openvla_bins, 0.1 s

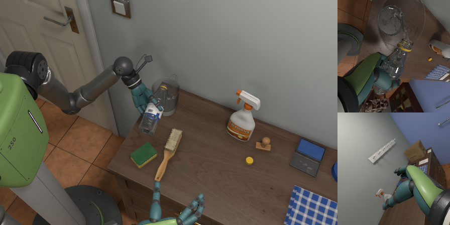R 24 202 823, 35 -70 62, 93 22 -28, 96, tips 15 -12 123, 21 106 124, 4 106 125, -13 107 122, -28 104 102. L -36 -4 1268, 65 72 -25, 4 -36 -93, 38, tips 16 -20 123, 20 -71 124, 4 -75 125, -13 -80 122, -29 -79 109. Camera 2049, 1 -55 -84

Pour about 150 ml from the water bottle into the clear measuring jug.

128 128 128 128 128 128 255 128 128 128 128 128 128 128 128 128 128 128 128 128 128 128 128 128 128 128 128 128 62 128 128 128 128 128 128 128 128 128 128 128 128 128 128 128
